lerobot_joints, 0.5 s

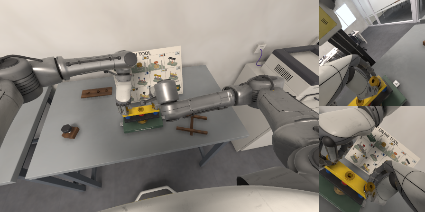R joints 52 44 -78 126 21 -86 92, 552 -78 997, 0 2 -100, 100 6 0, 23, tips 15 30 134, 27 70 135, 7 70 135, -11 46 60. L joints 77 30 -81 85 114 -97 -122, 552 72 997, 0 -2 -100, 98 -19 1, 23, tips 15 -29 134, 26 -70 135, 6 -67 134, -11 -46 60. Torso joints 866. Base. Camera 130 -16 1556, 59 -12 -80, -20 -98 0
{"right_j1.pos": 52.4, "right_j2.pos": 43.6, "right_j3.pos": -78.3, "right_j4.pos": 125.9, "right_j5.pos": 21.0, "right_j6.pos": -85.7, "right_j7.pos": 91.7, "right_grip.pos": 22, "right_thumb_x.pos": 15.3, "right_thumb_y.pos": 30.3, "right_thumb_z.pos": 133.9, "right_index_x.pos": 26.8, "right_index_y.pos": 69.8, "right_index_z.pos": 135.2, "right_middle_x.pos": 6.7, "right_middle_y.pos": 69.8, "right_middle_z.pos": 135.4, "right_ring_x.pos": -10.7, "right_ring_y.pos": 46.4, "right_ring_z.pos": 60.0, "left_j1.pos": 76.8, "left_j2.pos": 29.9, "left_j3.pos": -80.8, "left_j4.pos": 85.2, "left_j5.pos": 113.9, "left_j6.pos": -97.1, "left_j7.pos": -121.7, "left_grip.pos": 23, "left_thumb_x.pos": 15.1, "left_thumb_y.pos": -29.1, "left_thumb_z.pos": 133.7, "left_index_x.pos": 25.8, "left_index_y.pos": -70.1, "left_index_z.pos": 134.9, "left_middle_x.pos": 5.7, "left_middle_y.pos": -67.5, "left_middle_z.pos": 134.5, "left_ring_x.pos": -11.0, "left_ring_y.pos": -46.4, "left_ring_z.pos": 60.1, "t1.pos": 865.6, "forward.pos": 0.0, "left.pos": 0.0, "turn_left.pos": 0.0}

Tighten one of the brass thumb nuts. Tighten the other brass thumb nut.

{"right_j1.pos": 52.4, "right_j2.pos": 39.3, "right_j3.pos": -77.5, "right_j4.pos": 124.7, "right_j5.pos": 21.3, "right_j6.pos": -97.3, "right_j7.pos": 101.1, "right_grip.pos": 8, "right_thumb_x.pos": 14.3, "right_thumb_y.pos": 45.3, "right_thumb_z.pos": 129.9, "right_index_x.pos": 24.0, "right_index_y.pos": 60.6, "right_index_z.pos": 133.0, "right_middle_x.pos": 6.7, "right_middle_y.pos": 59.8, "right_middle_z.pos": 131.6, "right_ring_x.pos": -10.7, "right_ring_y.pos": 46.0, "right_ring_z.pos": 60.2, "left_j1.pos": 78.0, "left_j2.pos": 27.9, "left_j3.pos": -82.6, "left_j4.pos": 85.8, "left_j5.pos": 110.3, "left_j6.pos": -101.8, "left_j7.pos": -130.2, "left_grip.pos": 8, "left_thumb_x.pos": 14.1, "left_thumb_y.pos": -44.1, "left_thumb_z.pos": 129.7, "left_index_x.pos": 24.8, "left_index_y.pos": -62.1, "left_index_z.pos": 133.2, "left_middle_x.pos": 6.4, "left_middle_y.pos": -60.9, "left_middle_z.pos": 131.8, "left_ring_x.pos": -10.9, "left_ring_y.pos": -46.0, "left_ring_z.pos": 60.2, "t1.pos": 864.6, "forward.pos": 0.0, "left.pos": 0.0, "turn_left.pos": 0.0}
